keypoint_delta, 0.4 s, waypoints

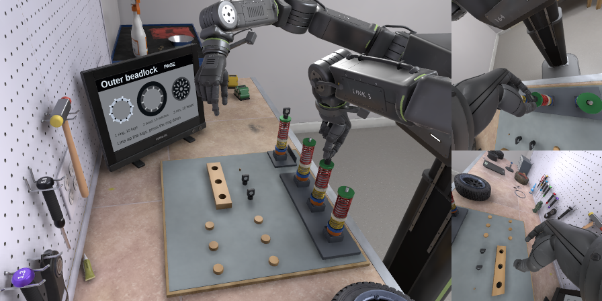R -2 349 692, 17 98 -6, -32 0 -95, 28, tips 13 11 104, 13 68 105, 5 36 62, -8 34 55, -18 33 50. L 245 412 599, -18 96 -20, -66 -27 -70, 8, tips 13 -25 104, 14 -54 105, 6 -38 53, -8 -35 48, -18 -35 43. Base. Camera 601, 2 57 82, 100 -3 0

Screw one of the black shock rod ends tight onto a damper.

R500500500502500504499500495t499499500i500500500m500500500l500500500 L498499500499500496504502503t500502500i500499500m500500500r500501501l501501501 B500500500
